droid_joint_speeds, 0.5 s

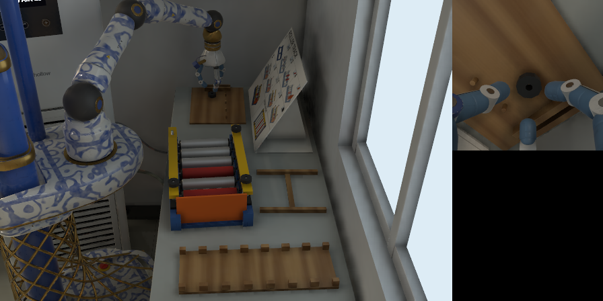R joints -43 58 -42 66 38 69 -79, 606 222 61, 0 1 -100, 17 99 1, 41, tips 0 -29 147, 25 14 146, -25 15 147. Torso joints 492. Base. Camera -302 -1437 1071, 41 71 -57, 87 -50 0

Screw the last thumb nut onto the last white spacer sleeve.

[0.00, 0.10, 0.03, 0.04, 0.06, -0.12, -0.04, 0.71, 0.000, 0.000, 0.000, 0.000, 0.000, 0.000, 0.000, 0.000, 0.000, 0.001, 0.000, 0.000, 0.000]
